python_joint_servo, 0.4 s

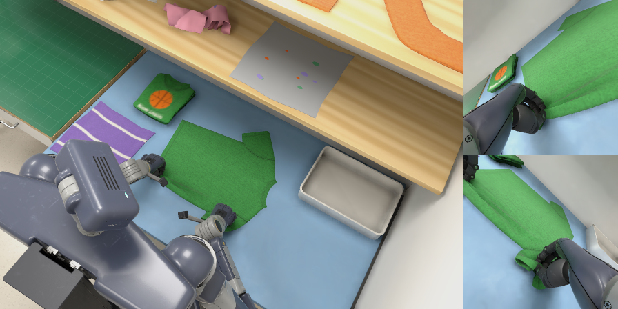R joints 87 39 -130 124 1 -70 50, 357 -137 814, 1 1 -100, 99 12 1, 0, tips 17 47 120, 23 58 124, 4 55 123, -12 55 122, -28 57 110. L joints -82 -17 55 117 -8 -77 39, 401 147 815, 1 -1 -100, -99 -12 -1, 0, tips 17 -46 120, 21 -61 125, 4 -58 124, -12 -58 121, -28 -60 110. Torso joints 579. Base. Camera -151 -395 2224, 47 22 -86, 50 -87 6
right.servo_j([1.515, 0.685, -2.267, 2.160, 0.023, -1.220, 0.880])
right.gripper.move(0.000)
right.move_thumb(0.017, 0.047, 0.120)
right.move_index(0.023, 0.058, 0.124)
right.move_middle(0.004, 0.055, 0.123)
right.move_ring(-0.012, 0.055, 0.122)
right.move_little(-0.028, 0.057, 0.110)
left.servo_j([-1.432, -0.301, 0.958, 2.046, -0.147, -1.341, 0.679])
left.gripper.move(0.000)
left.move_thumb(0.017, -0.046, 0.120)
left.move_index(0.021, -0.061, 0.125)
left.move_middle(0.004, -0.058, 0.124)
left.move_ring(-0.012, -0.058, 0.121)
left.move_little(-0.028, -0.060, 0.110)
torso.move(0.579)
base.move(0.000, 0.000, 0.000)

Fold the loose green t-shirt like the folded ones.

right.servo_j([1.512, 0.682, -2.265, 2.152, 0.026, -1.220, 0.878])
right.move_thumb(0.019, 0.071, 0.107)
right.move_index(0.020, 0.038, 0.117)
right.move_middle(0.005, 0.049, 0.121)
right.move_ring(-0.012, 0.053, 0.122)
right.move_little(-0.028, 0.056, 0.110)
left.servo_j([-1.433, -0.297, 0.961, 2.038, -0.147, -1.340, 0.676])
left.move_thumb(0.020, -0.070, 0.107)
left.move_index(0.020, -0.042, 0.118)
left.move_middle(0.004, -0.050, 0.121)
left.move_ring(-0.012, -0.055, 0.121)
left.move_little(-0.028, -0.057, 0.110)
